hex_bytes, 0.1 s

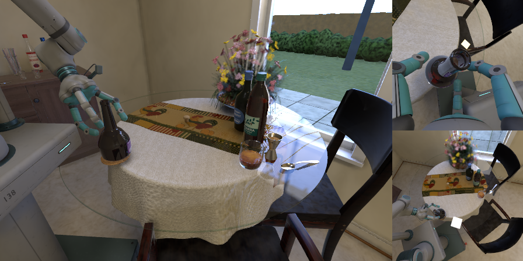R -309 296 589, 55 72 -42, -59 -2 -80, 80, tips 0 -82 179, 29 17 179, -29 17 179. Camera 430, -1 48 88, 100 2 0

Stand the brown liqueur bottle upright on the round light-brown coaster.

8068077B780080080091A800800800800800800800800800
